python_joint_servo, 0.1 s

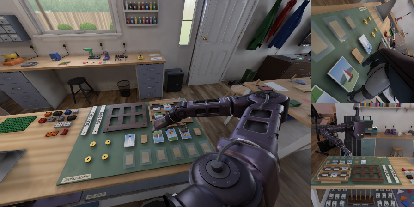R joints 56 93 -81 125 88 -31 -39, 365 -290 68, 20 -11 -97, 48 87 -1, 43, tips 13 1 105, 13 77 105, 5 36 62, -8 34 55, -18 33 50. Torso joints 637. Base. Camera 115 -56 567, 59 -48 -65, -63 -77 0
arm.servo_j([0.986, 1.630, -1.421, 2.185, 1.540, -0.543, -0.680])
arm.gripper.move(0.043)
arm.move_thumb(0.013, 0.001, 0.105)
arm.move_index(0.013, 0.077, 0.105)
arm.move_middle(0.005, 0.036, 0.062)
arm.move_ring(-0.008, 0.034, 0.055)
arm.move_little(-0.018, 0.033, 0.050)
torso.move(0.637)
base.move(0.000, 0.000, 0.000)

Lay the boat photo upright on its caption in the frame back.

arm.servo_j([0.952, 1.607, -1.450, 2.188, 1.482, -0.495, -0.639])
arm.move_thumb(0.013, 0.002, 0.105)
arm.move_little(-0.017, 0.033, 0.050)
